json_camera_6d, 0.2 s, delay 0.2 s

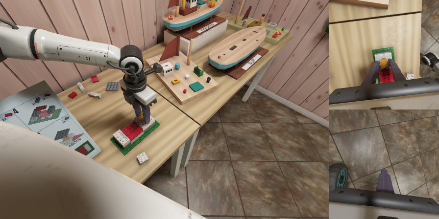R 385 797 610, 32 53 78, 85 20 -49, 0. L -87 28 614, 1 62 79, 72 54 -43, 41. Base. Head 25 52. Camera 1305, 0 -62 -79
{"right": {"position": [0.385, 0.797, 0.610], "rotation": [0.413, -0.822, 0.392, 0.852, 0.196, -0.486], "gripper": 0.000}, "left": {"position": [-0.087, 0.028, 0.614], "rotation": [0.693, -0.570, 0.443, 0.721, 0.541, -0.432], "gripper": 0.041}, "base": [0.000, 0.000, 0.000], "head": [0.437, 0.907]}

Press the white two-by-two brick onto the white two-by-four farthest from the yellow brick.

{"right": {"position": [0.385, 0.797, 0.610], "rotation": [0.413, -0.822, 0.392, 0.852, 0.196, -0.486], "gripper": 0.000}, "left": {"position": [-0.087, 0.015, 0.593], "rotation": [0.693, -0.569, 0.443, 0.721, 0.541, -0.433], "gripper": 0.041}, "base": [0.000, 0.000, 0.000], "head": [0.437, 0.907]}
